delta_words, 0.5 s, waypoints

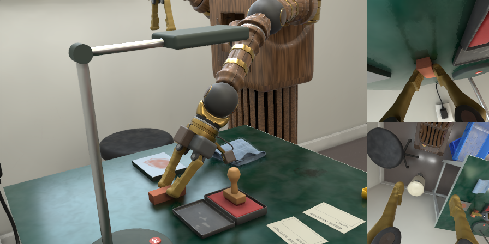R -72 107 1324, 0 100 0, 49 0 -87, 100. L -52 386 772, -56 77 -31, 49 1 -87, 24. Camera 1169, -2 31 95, 100 7 0

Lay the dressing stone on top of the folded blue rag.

R near 1 tipaway 0 L right 8 up 16 away 6 tipright 1 close 24
